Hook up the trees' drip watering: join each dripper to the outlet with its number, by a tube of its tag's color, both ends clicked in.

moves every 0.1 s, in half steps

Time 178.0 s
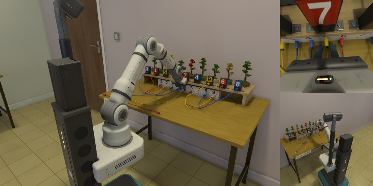C521 R578628603537581545577500436026e506530517

R442428463499478502500
R428422461499470502500
R416424462500464500500
R406432464500462500500
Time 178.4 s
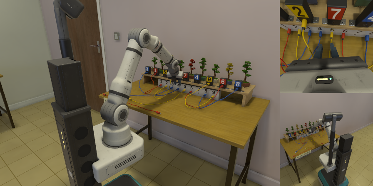C521 R565614595529581551587500451026e496519505

R397446466499460502500
R391460470499460502500
R384476474499460502500
R381490477499462502500
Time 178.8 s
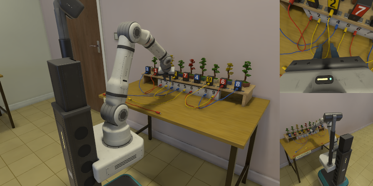C521 R544605589514582556597500476026e485511493

R379498476499462502500
R378500478499462502500
R380500479500462500500
R380500479500462500500
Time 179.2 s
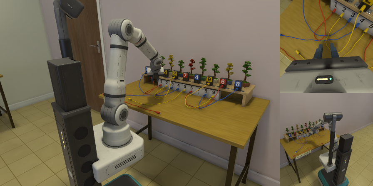C521 R520605584499582558600500502026e476508485

R380500479499462502500
R380500479499462502500
R379504480499462502500
R380510483499462502500
